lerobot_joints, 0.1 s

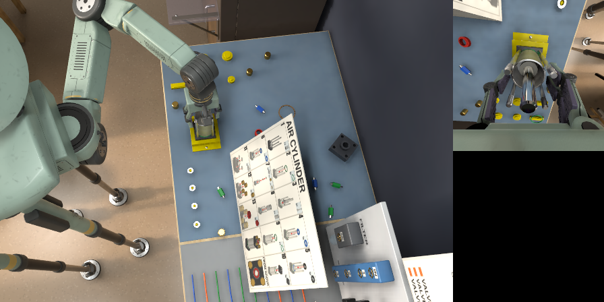R joints -64 103 70 131 67 96 33, 560 -23 936, 0 0 -100, -97 23 0, 69. Torso joints 617. Base. Camera 403 -451 1938, 16 28 -95, 90 -44 2
{"j1.pos": -64.4, "j2.pos": 103.1, "j3.pos": 69.7, "j4.pos": 130.5, "j5.pos": 66.9, "j6.pos": 96.4, "j7.pos": 33.4, "grip.pos": 57, "t1.pos": 617.2, "forward.pos": 0.0, "left.pos": 0.0, "turn_left.pos": 0.0}

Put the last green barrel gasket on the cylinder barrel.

{"j1.pos": -64.4, "j2.pos": 103.4, "j3.pos": 69.1, "j4.pos": 130.1, "j5.pos": 66.2, "j6.pos": 96.7, "j7.pos": 33.5, "grip.pos": 57, "t1.pos": 617.3, "forward.pos": -0.1, "left.pos": -0.1, "turn_left.pos": 0.0}
